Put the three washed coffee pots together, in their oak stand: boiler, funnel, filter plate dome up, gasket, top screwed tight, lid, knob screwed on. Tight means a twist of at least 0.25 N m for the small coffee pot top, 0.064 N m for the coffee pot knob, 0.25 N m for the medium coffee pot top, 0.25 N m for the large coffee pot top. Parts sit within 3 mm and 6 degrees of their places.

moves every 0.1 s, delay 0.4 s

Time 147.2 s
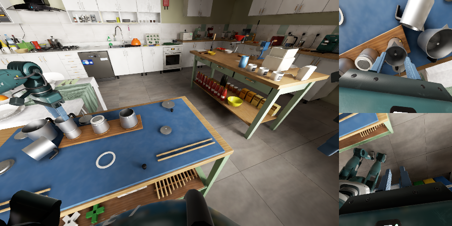C539 R593558287500600500597500525025e611487216 L373590351500600500405500531051e374540276 E511539

L499508499498550500500
L500507500498550500500
L500507500498551500500
L500507499499550500500
L500507499499549500500
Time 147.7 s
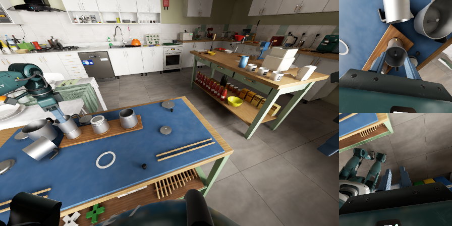C539 R593559287500600500597500525025e611487216 L373590351500600501445499584051e373540276 E511539

L500507500498550500500
L500506500498550500500
L500507500498550500500
L500507500499550500500
L500507500499550499500
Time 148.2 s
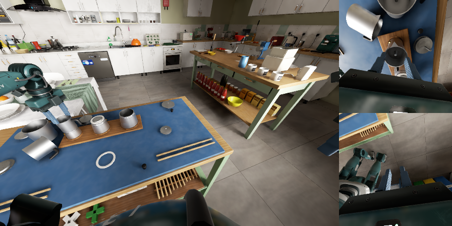C539 R593559287500600500597500525025e611487216 L373590351499600501523499597051e373541276 E511539

L500507500499550499500
L500506500499550500500
L500506500499550500500
L500507500499550500500
L500507500499550500500
